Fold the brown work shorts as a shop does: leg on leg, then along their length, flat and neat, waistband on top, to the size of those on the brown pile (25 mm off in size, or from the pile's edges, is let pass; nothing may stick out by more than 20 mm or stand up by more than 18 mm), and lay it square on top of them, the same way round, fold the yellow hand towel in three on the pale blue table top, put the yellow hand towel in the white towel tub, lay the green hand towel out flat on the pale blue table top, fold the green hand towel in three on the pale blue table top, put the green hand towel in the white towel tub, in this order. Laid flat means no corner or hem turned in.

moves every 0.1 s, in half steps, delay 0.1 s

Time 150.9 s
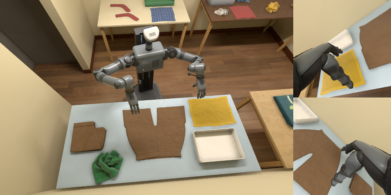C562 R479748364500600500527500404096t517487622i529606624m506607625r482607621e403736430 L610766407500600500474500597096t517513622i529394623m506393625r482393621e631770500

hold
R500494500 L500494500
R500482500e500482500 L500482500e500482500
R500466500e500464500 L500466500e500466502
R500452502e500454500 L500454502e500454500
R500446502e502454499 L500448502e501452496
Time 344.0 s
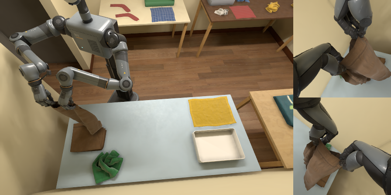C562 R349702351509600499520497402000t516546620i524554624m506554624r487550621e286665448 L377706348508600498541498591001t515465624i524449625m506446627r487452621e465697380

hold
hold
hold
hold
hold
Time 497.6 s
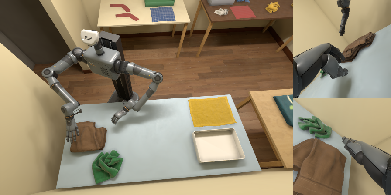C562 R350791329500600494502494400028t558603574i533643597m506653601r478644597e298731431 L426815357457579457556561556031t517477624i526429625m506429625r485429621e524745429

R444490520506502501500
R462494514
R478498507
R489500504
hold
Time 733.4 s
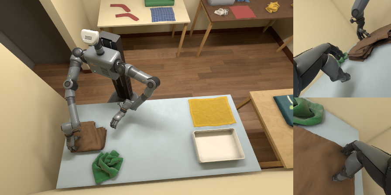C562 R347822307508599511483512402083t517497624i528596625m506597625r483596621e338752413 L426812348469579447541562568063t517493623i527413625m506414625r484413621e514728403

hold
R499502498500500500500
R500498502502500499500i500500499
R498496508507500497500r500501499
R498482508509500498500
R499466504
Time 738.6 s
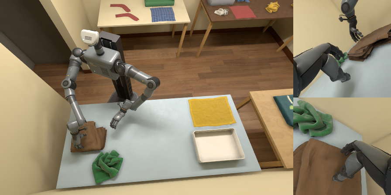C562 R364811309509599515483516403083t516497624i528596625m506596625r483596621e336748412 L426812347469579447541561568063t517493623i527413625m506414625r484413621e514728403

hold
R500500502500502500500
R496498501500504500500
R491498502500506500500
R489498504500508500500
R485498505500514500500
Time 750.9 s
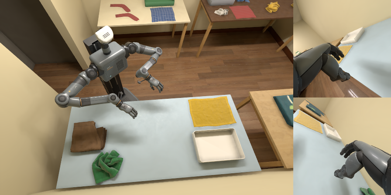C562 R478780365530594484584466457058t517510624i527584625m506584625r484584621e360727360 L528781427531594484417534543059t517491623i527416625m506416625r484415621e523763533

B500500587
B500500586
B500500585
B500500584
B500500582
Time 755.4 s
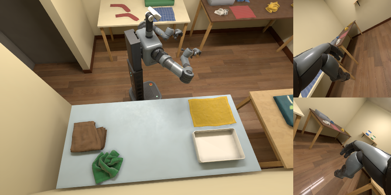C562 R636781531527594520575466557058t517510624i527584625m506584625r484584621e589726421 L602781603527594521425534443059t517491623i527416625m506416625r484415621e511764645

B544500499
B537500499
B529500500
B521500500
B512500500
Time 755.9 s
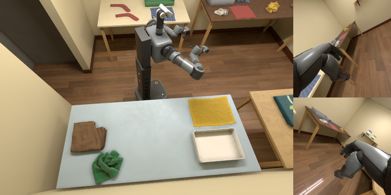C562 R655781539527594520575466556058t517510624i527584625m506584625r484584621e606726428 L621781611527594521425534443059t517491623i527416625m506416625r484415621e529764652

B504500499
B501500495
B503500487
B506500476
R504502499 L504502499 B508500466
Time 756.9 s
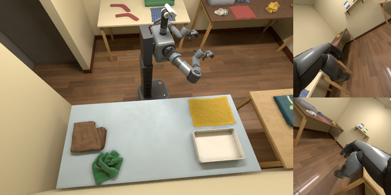C562 R662780513531594514585466540058t517510624i527584625m506584625r484584621e589726413 L644780591531594515415535460059t517491623i527416625m506416625r484415621e566764649

B517499429
L500498498500502500500 B518499424
B519499420
B520498418
B520498416
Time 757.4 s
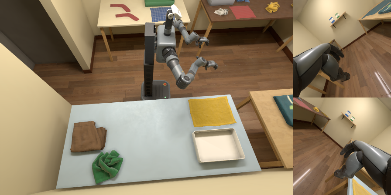C562 R662781477534594505593466514058t517510624i527584625m506584625r484584621e564726401 L666780557534594505407534486059t517491623i527416625m506416625r484415621e608764634

R500500498 B520498417
B519498419
B519498421
B519498424
B518498428
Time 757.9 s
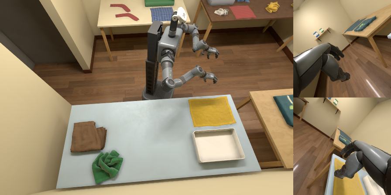C562 R650781439533594494593466485058t517510624i527584625m506584625r484584621e533726397 L678781513534594495407534515059t517491623i527416625m506416625r484415621e646764605

B516499433
L500500502 B515499439
R500498502 B514499445
B512499450
B510499458
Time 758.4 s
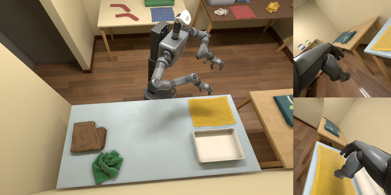C562 R634781413531594487587466463058t517510624i527584625m506584625r484584621e511726400 L679781478532594487413534536059t517491623i527416625m506416625r484415621e668764577

L500500502 B508499467
B506499475
R501498504 B504499483
L501500504500498500500 B502499492
R501500502500498500500
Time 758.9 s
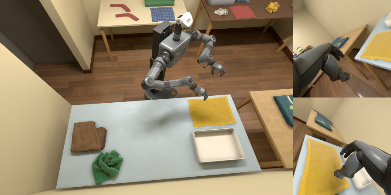C562 R625780403530594484582466454058t517510624i527584625m506584625r484584621e503726402 L676781464530594484418534545059t517491623i527416625m506416625r484415621e675764565

hold
hold
hold
hold
R504500493500498500500 L496500493500498500500
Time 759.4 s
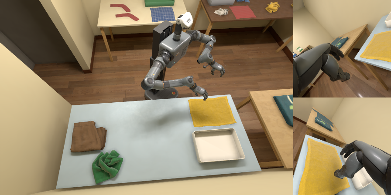C562 R625781403530594484583466455058t517510624i527584625m506584625r484584621e503726402 L676781464530594484417534544059t517491623i527416625m506416625r484415621e675764566

R508502485501496502500 L490500483500496502500
R513506472501492504500 L481502469501494504500
R518510459503488505500 L472504454501490506500
R525516446504484507500 L463508438501484506500
R529520439504480509500 L457514428502482509500e485524386
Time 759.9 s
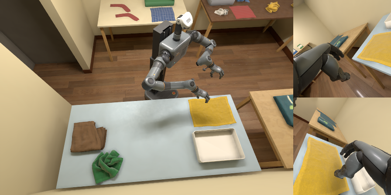C562 R629783395527596489588471462058t517510624i527584625m506584625r484584621e506726400 L670782455528595487412531537059t517491623i527416625m506416625r484415621e674770548

R528518443503482507500 L462516434502484509500
R523516454503484505500 L468516445501488506500e500482422
R519518461503486507500 L472516454501488506500e528428433
R524522458503484507500 L472518451500486508500e525410426
R529532447502480509500 L467528439500482510500e501428414
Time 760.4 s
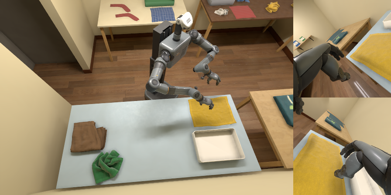C562 R636789382521598496595478477058t517510624i527584625m506584625r484584621e515726397 L661787439523597492406524525059t517491623i527416625m506416625r484415621e675760525

R530540441504478511500 L463536430502480511500e478460411
R532542444504476511500 L463540430502478511500e462488417
R533544448504478511500 L466542435499480512500e453508430
R533548454502480511500 L469544439499480512500e448518439
R535554457501482513500 L471552440499482514500e445520444
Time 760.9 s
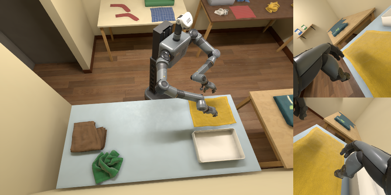C562 R644801367512599503599488496058t517510624i527584625m506584625r484584621e535729393 L651798421514599497401514506059t517491623i527416625m506416625r484415621e665757503

R532564458501484513500 L471562438496484516500e444516450
R526568467502486511500 L477570448497484514500e454502459
R515568481500490510500 L487574466497486512500e470492470
R506558491499494506500 L495566485496492509500e485496484
R500548498 L499554496e491508496
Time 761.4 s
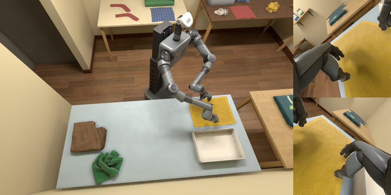C562 R650819360502600505600498508058t517510624i527584625m506584625r484584621e553742396 L646817409502600497400502492059t517491623i527416625m506416625r484415621e654758493

R498536500 L500542502e492514500
R499522498 L500528502
R500512498 L500514500
R500504500
hold
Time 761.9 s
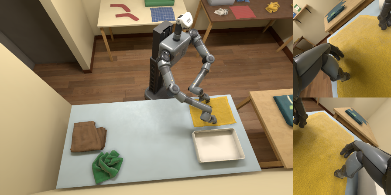C562 R650825360502600505600498508058t517510624i527584625m506584625r484584621e555745397 L645824409502600496400501492059t517491623i527416625m506416625r484415621e653760493

hold
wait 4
R502498500
hold
hold
hold
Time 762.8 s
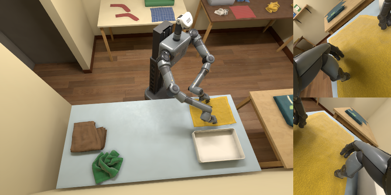C562 R650825360502600505600498508058t517510624i527584625m506584625r484584621e555745397 L645824409502600496400502492059t517491623i527416625m506416625r484415621e653760493

R500502502 L500504500
R500508502 L500508500
R500512502 L500512500
R500512500 L500512500
R500512500 L500512500
R500512500 L500512500
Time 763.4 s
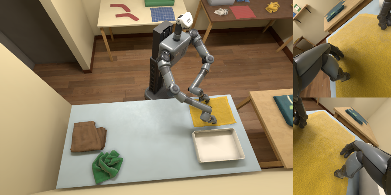C562 R650827360502600505600498508058t517510624i527584625m506584625r484584621e556747398 L646826409502600496400502492059t517491623i527416625m506416625r484415621e652761493

R500512500 L500510500
R500512500m500501500
R500510500 L500508500
L500506500t499499500
hold
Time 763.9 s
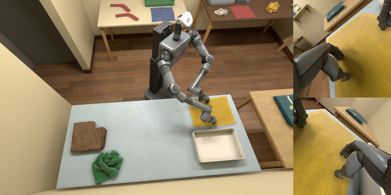C562 R650828360502600504600498508058t517510624i527584625m506584624r484584621e556747398 L646826409502600495400502492058t517491623i527416625m506416624r484415621e652762493

R498508500 Li500501500
hold
R498508500500500500500t500499499
Lm500500501
Rm500501500
Rt500501500i500499500r500499500 Lt499499501i500501501
Rt500504501i500498500m500499500r501494500 Lt500496500i500502500m500501500r500505500
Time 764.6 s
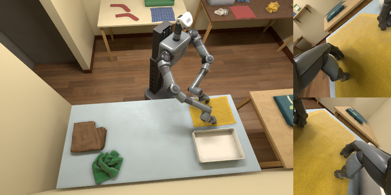C562 R650828360502600504600498508058t517509623i527584625m506584624r484584621e556747398 L646826409502600495400502492058t517491623i527416625m506416625r484415621e652762493

Rt500509500i500495500m500498500 Lt500490500i500505500m500503500r501507500
R500508500t501514500i499493500m500496500 Lt501484498i499508499m500505499
Rt501513499i500493500m500496500r500497500 Lt501485498i499508499m500505499r500504500
Rt501512499i499493500m500494500r500496500 Lt501488498i499508499m500506499r500504500
Rt500506499r500495500 Lt500496500m500505500r500505500
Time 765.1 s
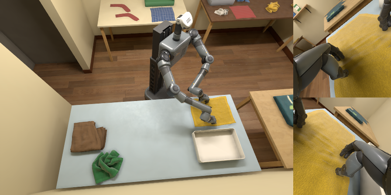C562 R650828360501600504600498508041t517521623i526577625m506580624r485578621e556747398 L645826409502600496400502492037t518476622i526424624m506421624r485423621e652762493

Rt500502500i500498500 Lt500500501i500502500
Rt500496501i500501500m500499500r500501500 Lt499506501i500498501m500500501r500499500
Rt499491501i500504500m500501500r500504500 Lt499511501i500495501m500498501r500496500
Rt499490501m500502500r500505500 Lt499511501i500495501m500497501r500495500
Rt499490501i500504500m500502501 Lt499510501i500496500m500497501r500496500
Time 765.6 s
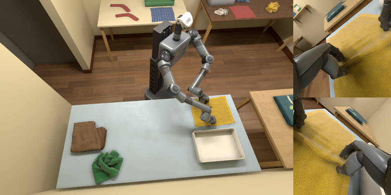C562 R650828360502600504600498508039t517522623i526576625m506577624r485577621e556747398 L646826409502600495400502492038t517479623i526424625m506424624r485424621e652762493

Rt500491501 Lt500508501i500497500m500497501
Ri500502500 Lt500507501m500497501r500499500
Rt500496500i500499500 Lt500503501i500499500m500499501r500501500
Rt500503500m500499500r500495500 Lt500496500i500502500m500501500r501506500
Rt500510499i500495500m500498500r501494500 Lt500489499i500505500m500502500
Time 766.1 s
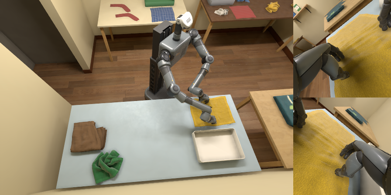C562 R650828360502600504600498508048t517514624i526579625m506578625r485579621e556747398 L646826409502600495400502492048t517486624i526421625m506422625r485422621e652761493

R498508500t501516498i499493499m500496499 Lt501483497i499508499m500504499
Rt501517497i499492499m500495499r500497500 Lt501484497i499508499m500505499r500503500
Rt501513498i499493499m500494499r500497500 Lt501488498i499507499m500505500r500504500
Rt500504500i500496500r500496500 L500504500t500497500i500504500m500504500r500505500
Rt500500501r500495500 Lt500501501r500505500
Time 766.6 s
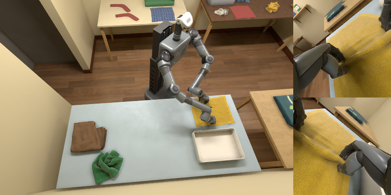C562 R650828360502600504600498508022t518533621i526570624m506572623r485571621e556747398 L646827409502600496400502492022t518468621i526431624m506428624r485429621e652762493

R498506500t499497501m500498501r500495500 Lt499503501m500503500r500504500
Rt499496501 L500506500t499503501m500502501r500503500
R498508500r500497500 Lt499504501r500502500
Rt500496501m500499500 Lr500502500
Rt500496501i500501500 Lr500502500
Lt500503500i500499500r500501500
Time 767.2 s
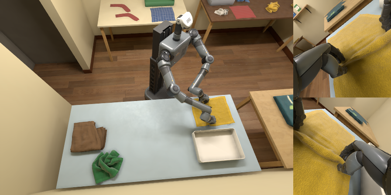C562 R650828360502600504600498508022t517530622i526569624m506570624r486565621e556748398 L646826409502600495400502492023t517471623i525432624m506431624r486435621e652762493

Rt500494501m500500501r500503500 Lt500504501m500499501r500497500
Rt499493501i500502501m500501501r499506500 Lt500506501i500498501m500498501r499494500
Rt499495501i500500501m500500501r500504500 Lt500504501i500499501m500500501r500496500
Rt499495501
R499508498t500497501 Li500501500r500501500
Rt500501501i500498500m500499500r500495500 Lt500498500i500503500m500501500r500505500
Rt500508499i500495499m500498499r501494500 Lt500492498i500506498m500503499r501506500
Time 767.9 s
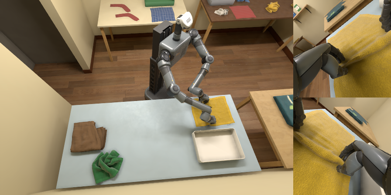C562 R650828360502600504600498508027t517526623i526569625m506569625r485569621e556748398 L646826409502600495400502492027t517474623i526431625m506431625r485431621e652762493

Rt501514497i499492498m500496499 Lt501486497i499508498m500504499
Ri499492498m500495499r500497500 L500506498
Rt501510497i500494498m500496499r500498500 Lt501491498i500505499m500503500
Ri500496499m500497500r500497500 Lt500494499i500504500m500503500r500502500
R498506500t500505499i500496499m500497500 L498506500t500495499i500504499m500503500r500503500
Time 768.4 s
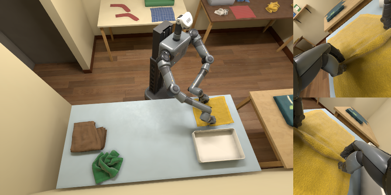C562 R650828360502600504600498508007t518539621i525561623m506564623r486562621e556748398 L646827409502600496400502492007t518461621i525439623m506435623r486437621e652762493

Lt500495499i500505499m500503500
Rt500505499i500495499m500497500r500498500 Lt500496499m500503500r500503500
R498508500t500504499 Lt500499500i500503500m500502500
Rt500502500i500497500m500498500r500498500 Lt500501500i500502500r500502500
Rt500499500i500498500m500499500 Lt499502501i500501500
Rt500505499i500495499m500498500r500499500 Lt500499500i500503499r500501500
Rm500497500r500499500 Lt500497499m500502500r500501500
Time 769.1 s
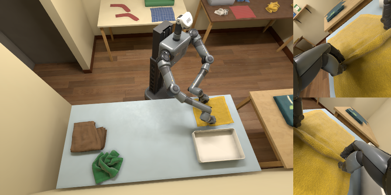C562 R650828360502600504600498508005t518539622i525560624m506562624r486558621e556748398 L646827409502600495400502492005t518461621i525440624m506439623r486442621e652762493

Rt501508498i500494499 Lt500492498i500506499m500503500
Rt501509497i499494498m500496499r500499500 Lt500492497i500506498
Ri499493498r500498500 Lt501492497i499507498m500503499r500501500
Rt501509497m500496499 Lt501491497m500503499r500502500
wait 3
Rt501510497m500496499
Ri499493498
hold
Rr500499500
Ri499492497
Rt501510496
R498504500 L500502500
R498498500 L502496500502498500500
R500484498500500500500 L504482499502498499500
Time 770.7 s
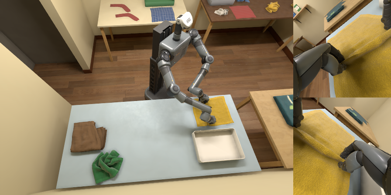C562 R650828360502600504600498508004t518539622i525559624m506561624r487555621e556747398 L646826409502600496400502492003t518460621i525441624m506440623r487444621e652762493

R500466498499500498500 L504464499503500497500m500503499
R502446500m500496499 L504446501503500497500
R502430500497500495500 L503432503503498497500i499507498e517454490
R504420501497500493500 L506422501503498495500e521426482
R506416501500500492500 L506416499504500493500e519410482
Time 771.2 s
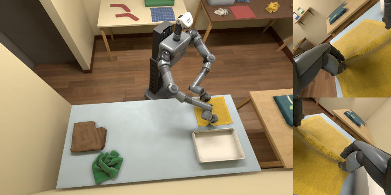C562 R651815360505600502600495508004t518539622i525559624m506560624r487555621e550740395 L647813409505600498401505491003t518460621i525441624m506441623r487444621e655751490

R508414502500500490500 L504414499504500493500e512402482
R506414501500500492500 L504412499502500490500e505398487
R506414501500500492500 L504412499502500490500e496396489
R506414501500500490500 L504412499502500492500e488394491
R501416502500502490500 L504414501502502490500e484400498
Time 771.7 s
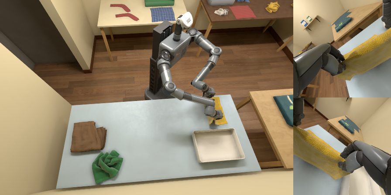C562 R653791360513599502599487508004t518539622i525559624m506560624r487555621e544730394 L649790409514599501401514491003t518460621i525441624m506441623r487444621e656723487

R500416502498506489500 L504414501503508488500e485412505
R495416503499512487500 L507414504501512488500e493424513
R490416508501516486500 L509414506501514488500r500501500e493422521
R485420511501516486500 L512418509501516488500e496430526
R481422512499514487500 L512422511501516488500e504448528
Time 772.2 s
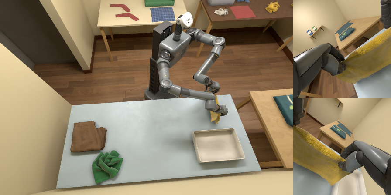C562 R652768361524597500597476498004t518540622i525559624m506561624r487555621e533721394 L651767410525597500403525501003t518460621i525441624m506441623r487445621e653702491

R481434510498514489500 L510432509501514488500e506462526
R486446509500512490500 L509446506500510490500e505470522
R490462506502508492500 L507462506499508494500t500491497e504478517
R493476503501504496500 L505476503499506496500
R495490503 L503488503i499508497
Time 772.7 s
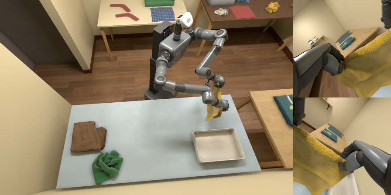C562 R648753363533594496594467488004t517540622i525559624m506561624r487555621e525715396 L654752412533594496406533511003t518460621i525441624m506441623r487445621e655694497

L502496500m500503499
hold
hold
hold
hold
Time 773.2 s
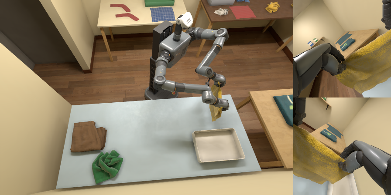C562 R648752363533594496594467488004t517540622i525559624m506561624r487555621e525715396 L654751412534594496407534512003t518460622i525441624m506441624r487445621e655694497

hold
hold
hold
R500498500
hold
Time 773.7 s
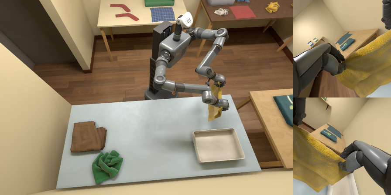C562 R648752363533594496594467488004t517540622i525559624m506561624r487555621e525715396 L654751412534594496407534512003t518460622i525441624m506441624r487445621e655694497

hold
hold
hold
hold
hold
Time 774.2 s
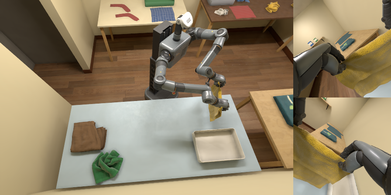C562 R648752363533594496594467488004t517540622i525559624m506561624r487555621e525715396 L654751412534594496407534512003t518460622i525441624m506441624r487445621e655694497

hold
hold
hold
hold
hold
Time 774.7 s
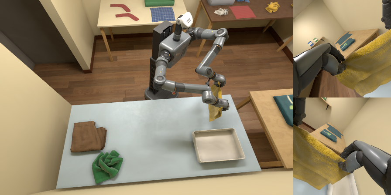C562 R648752363533594496594467488004t517540622i525559624m506561624r487555621e525715396 L654751412534594496407534512003t518460622i525441624m506441624r487445621e655694497

hold
hold
hold
hold
hold
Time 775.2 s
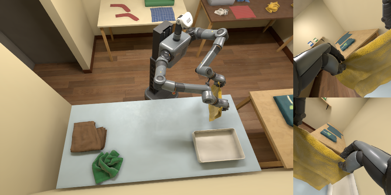C562 R648752363533594496594467488004t517540622i525559624m506561624r487555621e525715396 L654751412534594496407534512003t518460622i525441624m506441624r487445621e655694497

hold
hold
B498500498
B492500488
B483500471
